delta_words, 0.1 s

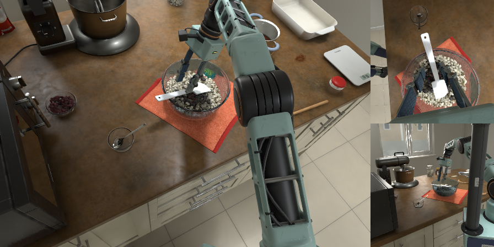R 62 654 572, -28 94 -20, -59 0 81, 44. Camera 818, 8 85 53, 100 -9 0

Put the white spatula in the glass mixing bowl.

R right 6 up 40 near 14 tipaway 0
